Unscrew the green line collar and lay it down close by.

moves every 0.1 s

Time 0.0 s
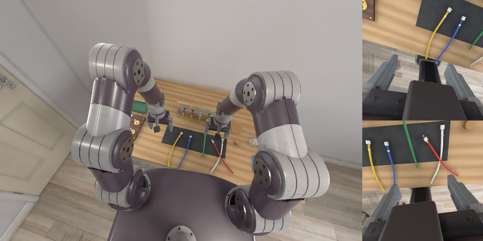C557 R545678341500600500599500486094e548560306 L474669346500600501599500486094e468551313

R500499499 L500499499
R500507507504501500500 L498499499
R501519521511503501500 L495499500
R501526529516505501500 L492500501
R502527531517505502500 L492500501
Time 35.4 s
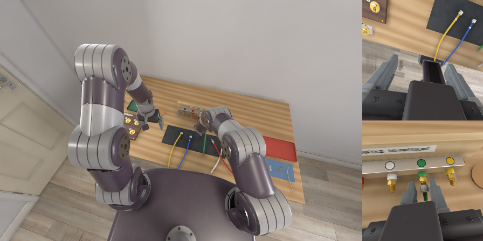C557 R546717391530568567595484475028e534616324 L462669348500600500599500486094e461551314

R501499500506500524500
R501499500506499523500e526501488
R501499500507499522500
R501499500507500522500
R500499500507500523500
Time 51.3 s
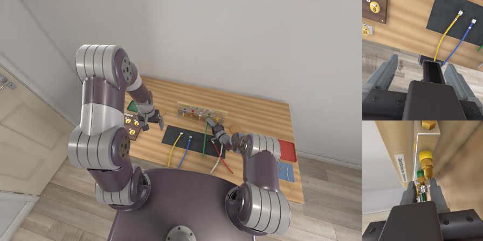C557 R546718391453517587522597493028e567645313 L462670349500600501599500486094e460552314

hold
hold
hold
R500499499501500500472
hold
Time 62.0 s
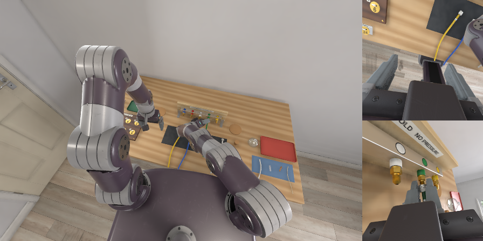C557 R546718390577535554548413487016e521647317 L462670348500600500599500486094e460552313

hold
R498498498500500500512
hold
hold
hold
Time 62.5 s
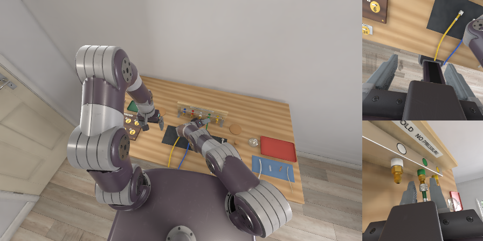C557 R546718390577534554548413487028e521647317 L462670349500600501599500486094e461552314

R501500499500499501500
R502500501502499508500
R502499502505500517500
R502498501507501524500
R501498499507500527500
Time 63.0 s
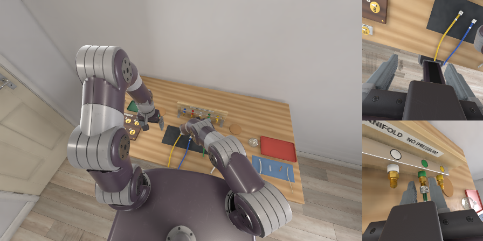C557 R546718391566549558568429482028e523635321 L462670349500600500599500486094e461552314

R501499498507500529500
R502499498508500530500
R502499499508501530500
R501499499507500529500
R500499499507500527500
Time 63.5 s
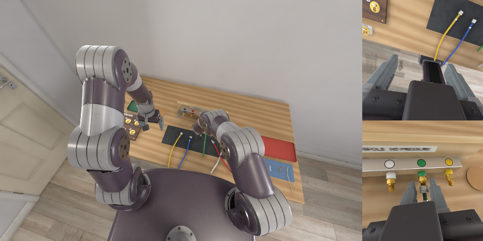C557 R546718391535567566594476475028e533618322 L462670349500600500599500486094e461552314

R501500499506500525500e527495485 Le500500500
R501499500506500523500
R501499499506499522500
R500499499506499520500
R501499500505500519500
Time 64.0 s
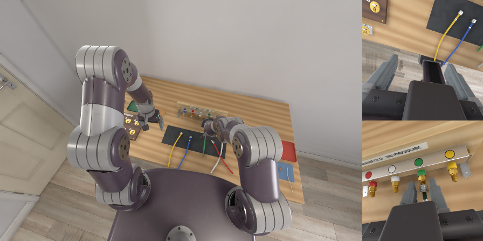C557 R546718390510569572596513475028e545618315 L462670349500600500599500486094e461552314

R501499501505500518500
R500499500506500518500
R500499499506499520500
R500499500507499522500
R500499500508500526500
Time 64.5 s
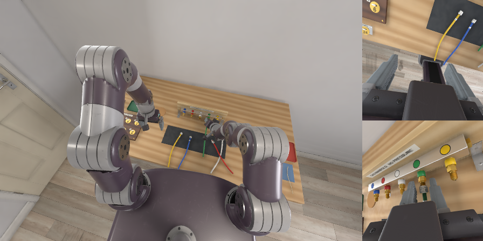C557 R546718391484560579583551478028e554622312 L462670349500600501599500486094e461552314

R499499499508500529500
R499499499509499531500
R500499499510499531500
R501499499509500530500
R501498499509500529500
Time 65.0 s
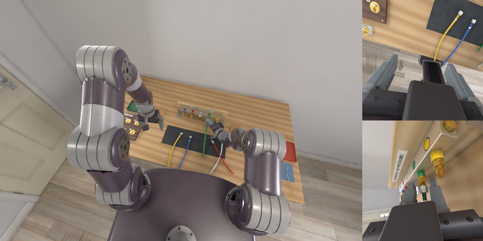C557 R546718391459533585544589487028e564635312 L462670349500600501599500486094e460552314

R500498499508500526500
R500498498507500522500
R500498499505500513500
hold
hold
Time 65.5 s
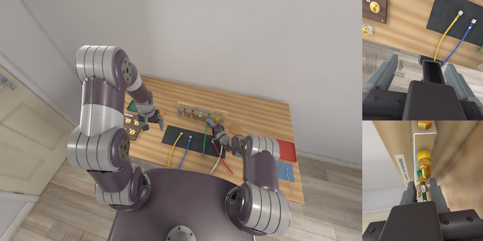C557 R546718391452515587520598494028e567648310 L462670349500600501599500486094e460552314

R500499499501500500472
hold
hold
hold
R500499499500500498500
R500499499498500491500
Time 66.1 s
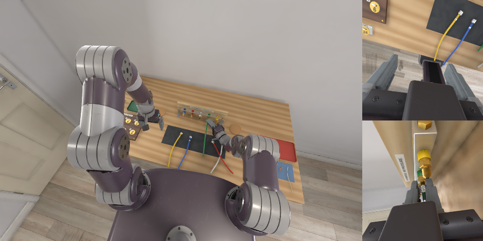C557 R546718390452515587521598495016e567648310 L462670349500600500599500486094e460552314

R500499499495500483500
R500499499494500477500
R499499499493500473500
R499499500492500471500
R499499500492499471500
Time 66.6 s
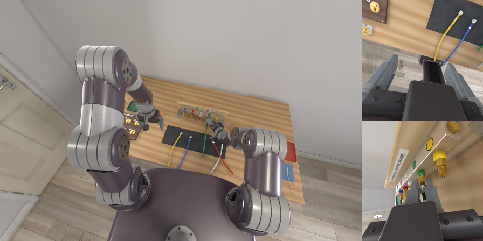C557 R546718390463540584554583485016e562631313 L462670349500600500599500486094e461552314

R499499500492499471500
R500499500493499471500e478482494 Le500500499
R500499500493499473500
R500499500494499477500
R500499500495499481500
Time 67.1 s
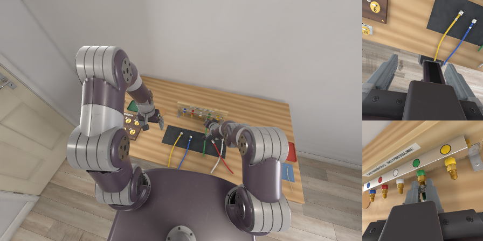C557 R547718391494564576589538476016e552621311 L462669349500600501599500486094e461552314

R499499500495499483500
R499499500496499484500
R499499500496498484500
R499499500495499483500
R499499500495499481500
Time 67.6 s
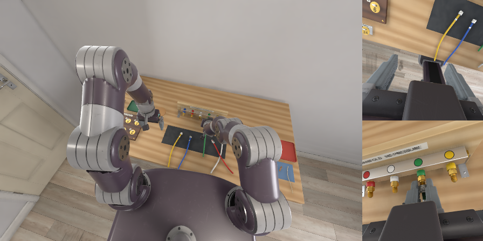C557 R546718390515570570596506474016e543618315 L462670349500600501599500486094e461552314

R499499500495499479500
R500499500494499477500
R500499500494499475500
R500499500493498473500
R499499500493498472500
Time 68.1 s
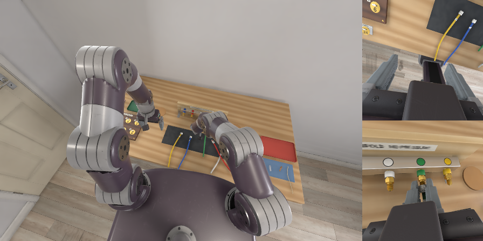C557 R546718390545564562589461476016e531621322 L462670349500600501599500486094e461552314

R499499499492499471500
R499499498492499471500
R499499498492498472500
R499499497493499475500
R498499496495499479500
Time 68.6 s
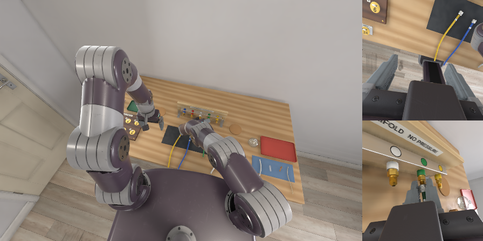C557 R546718390573541555557419485016e522640319 L462670348500600500599500486094e461552313

R498499496497499488500
hold
hold
L500499498
R499499496499500499512
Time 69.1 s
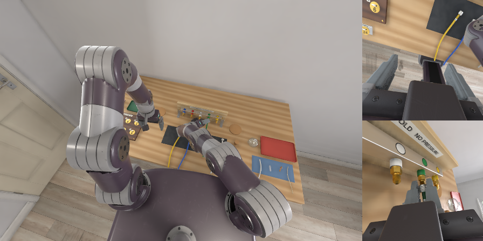C557 R546718390576535554548413487016e521646317 L462670348500600500599500486094e460552313

hold
R498499496500500500500
R500499499
R502500500501500502500
R502499502502500509500
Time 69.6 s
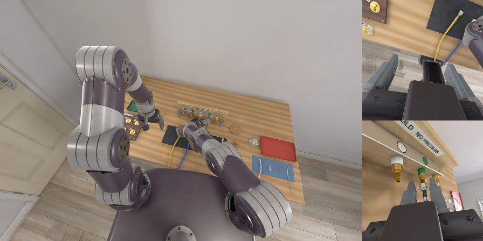C557 R546718390576536555550414487028e521646317 L462670349500600500599500486094e461552314

R502498503505500516500 L501499499
R501498502507500523500
R501499499507500528500
R501498498507500530500
R502498499508500530500
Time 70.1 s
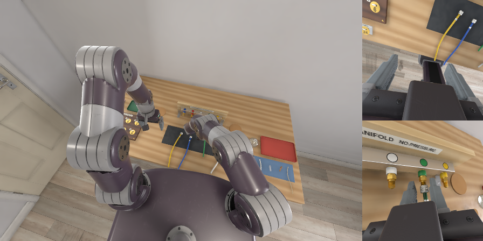C557 R546718390554558561582447479028e526626322 L462670348500600500599500486094e461552314

R502499499508500530500
R501499499507500530500
R501499499507500528500e528490487 Le500500500
R501499499507500525500
R501499499506500523500
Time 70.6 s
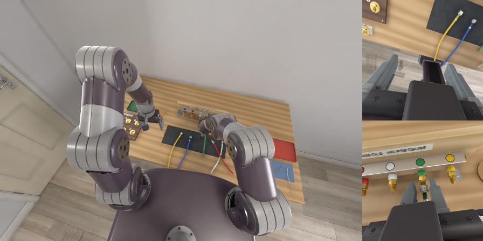C557 R546718390522569569597495474028e538617318 L462670349500600500599500486094e461552313

R501499500506500522500
R501499500506500520500
R501499500505499518500
R501498500505499517500
R501498500505500517500
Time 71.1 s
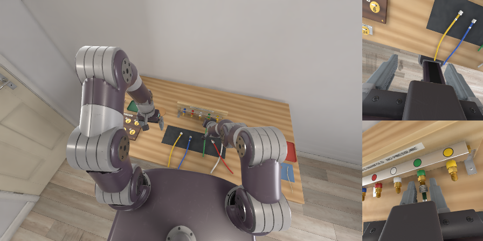C557 R546718390499567575592529476028e548620310 L462670349500600500599500486094e460552314

R500498500506500519500
R500499500507500522500
R500500499508500526500
R500500499508499529500
R500499499509499530500
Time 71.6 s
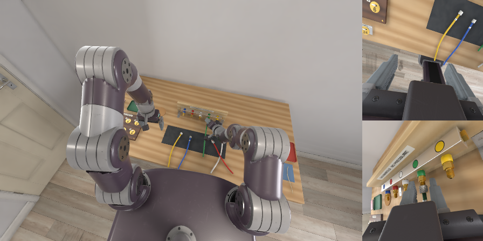C557 R546718390475554581574564480028e558626311 L462670349500600501599500486094e461552314

R501498499509500531500
R501498499509500531500
R501499499509500529500
R501499499509500526500
R501499499507500522500
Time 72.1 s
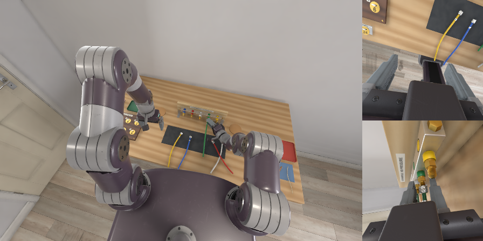C557 R546718390454521586528596492028e566643310 L462670348500600501599500486094e460552313

R500499498505500513500
hold
R500498499
hold
R500498500500500500472
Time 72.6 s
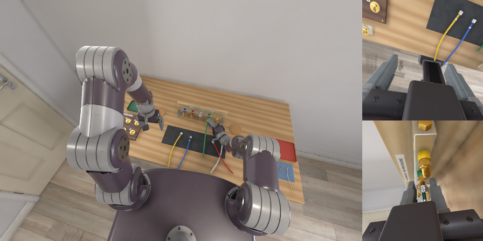C557 R547718390452515587520598495028e567649309 L462670349500600501599500486094e460552314

hold
hold
R500499499
R500499499500500499500
R500499500498500491500
R500498500495500482500
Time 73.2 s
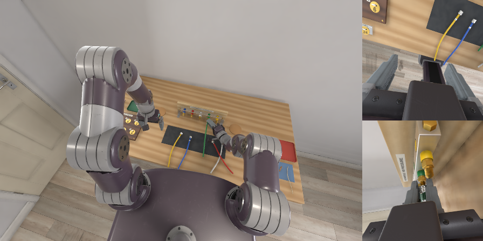C557 R547718390453518586525597493016e567646309 L462670349500600500599500486094e460552314

R500498500493500475500
R499498500493500472500
R499498500493500470500
R499498500492499469500
R499498501492499469500
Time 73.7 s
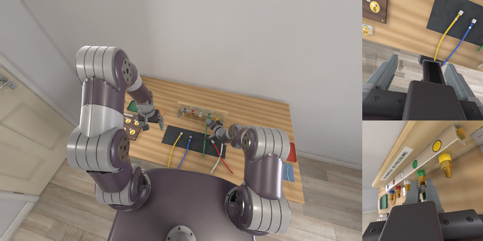C557 R547718390475553581573565480016e560627312 L462670349500600500599500486094e461552314

R500498501492499470500e477485490 Le500500500
R500498501493499474500
R500498500495499478500
R499498500496499482500
R499498500496499484500
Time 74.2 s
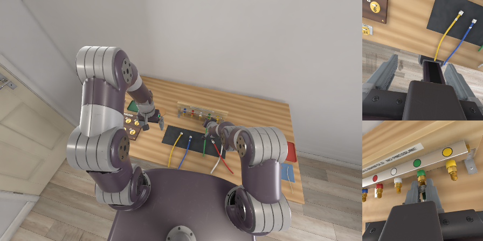C557 R547718390502567574593526474016e550622308 L462670349500600500599500486094e461552314

R499498500496498484500
R499498501496498483500
R499498501495499481500
R499498501495499479500
R499498500494500475500
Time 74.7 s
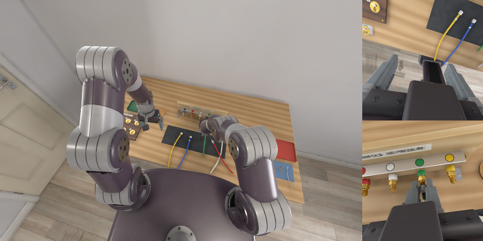C557 R546717391525569568596490475016e540618316 L462670349500600501599500486094e461552314

R499498499493500473500
R499499499492500471500
R498499498493500470500
R498498497493500472500
R498499497494499477500
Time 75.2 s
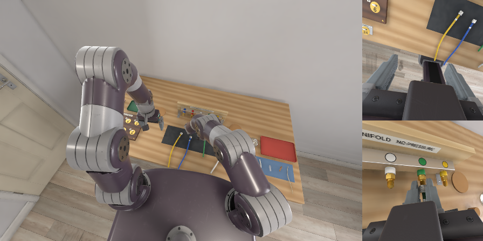C557 R546718390557557559579442480016e526625321 L462670348500600501599500486094e461552313

R498499498497499486500
R499498498
hold
hold
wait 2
R501500498
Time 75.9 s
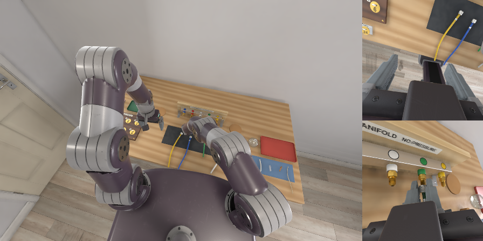C557 R545717390561553558574435481016e524629321 L462670348500600500599500486094e461552313

R502500498
R502499498
hold
hold
hold
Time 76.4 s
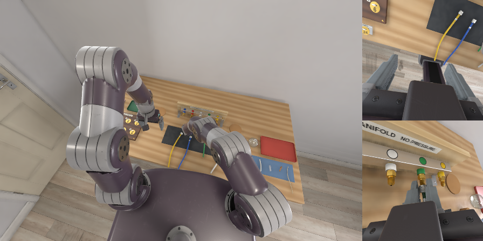C557 R546718389562553558574435481016e524629321 L462670349500600500599500486094e461552313

R499499495501500505500
R499499492503500511500
R499498491504500513500
R499499493503500513500
R497501495502499513500
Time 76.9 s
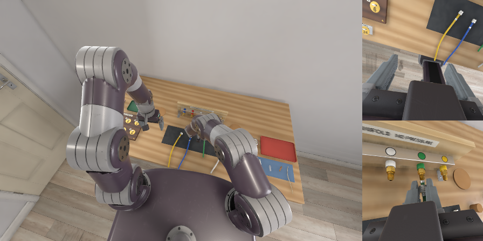C557 R545717387552560561584450478016e526622321 L462670348500600500599500486094e461552313

R494504498502496513500
R491509501501494514500
R488513502500492514500
R486515503499490514500e515507494
R485517503498489514500e516511493
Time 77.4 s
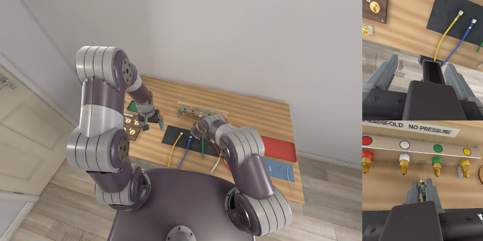C557 R539723387529569566595471488016e532621319 L462670349500600500599500486094e461552313

R485518503497489515500
R486518503497490515500
R489516502498492514500
R493514501498494513500
R496510500499496509500
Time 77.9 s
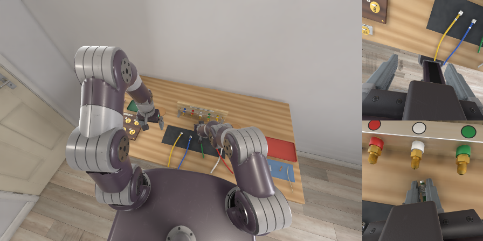C557 R533732389501576565600495504016e540629314 L462669349500600501599500486094e461552313

R499506499499498505500
R500502499
hold
hold
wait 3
R499499500
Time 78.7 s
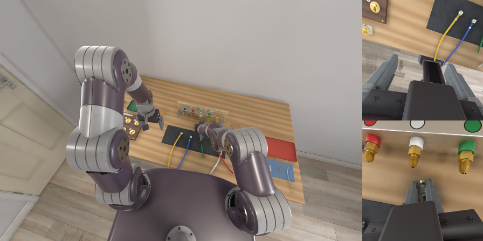C557 R533734389497577564600500505016e542632312 L462669349500600500599500486094e461552313

hold
R500499499
hold
hold
R500499499501500500524
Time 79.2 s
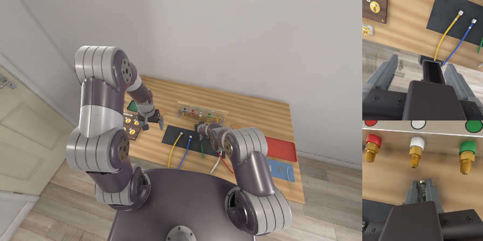C557 R532734389497577564600500505021e542632313 L462669349500600500599500486094e461552313

hold
hold
hold
R501498498
R501492493
